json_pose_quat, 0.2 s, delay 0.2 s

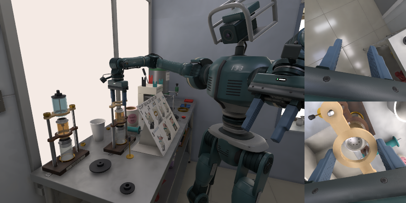R 488 -375 267, 0 0 -100, 43 -90 0, 74. L 420 332 366, 58 1 -81, 1 -100 0, 48. Base. Camera 771 497 508, -48 -84 -26, -87 49 0
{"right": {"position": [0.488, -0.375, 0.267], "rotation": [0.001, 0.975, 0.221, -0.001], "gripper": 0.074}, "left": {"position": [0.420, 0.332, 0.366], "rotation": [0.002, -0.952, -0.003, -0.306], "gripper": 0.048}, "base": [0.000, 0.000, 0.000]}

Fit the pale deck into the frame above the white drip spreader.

{"right": {"position": [0.488, -0.375, 0.266], "gripper": 0.089}, "left": {"position": [0.420, 0.333, 0.365]}}
